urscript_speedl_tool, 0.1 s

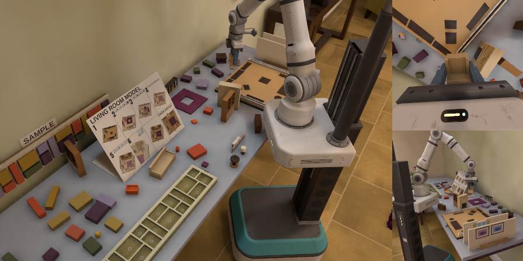R 203 906 1513, 0 100 0, 17 0 -99, 47. Base. Camera 1102, 1 68 73, 100 -1 0

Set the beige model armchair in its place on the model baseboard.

speedl(in_tool([-0.013, 0.005, -0.009, 0.00, 0.00, 0.00]), a=5)
rq_move(153)
set_base([0.052, 0.005, -0.34])
